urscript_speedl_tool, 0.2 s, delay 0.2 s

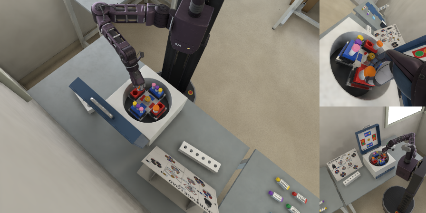R -20 968 525, -2 100 -1, 53 0 -85, 26, tips 12 18 104, 20 56 105, 5 57 106, -8 36 47, -18 35 43. Base. Camera 1932, 9 92 38, 100 -10 0

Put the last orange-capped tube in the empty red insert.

speedl(in_tool([-0.001, 0.000, -0.014, 0.00, 0.00, 0.00]), a=5)
rq_move(134)
set_thumb([0.000, -0.036, 0.001])
set_index([0.000, 0.037, 0.000])
set_middle([0.000, 0.044, 0.001])
set_ring([0.000, 0.000, 0.000])
set_little([0.000, 0.000, 0.000])
set_base([0.000, 0.000, 0.00])
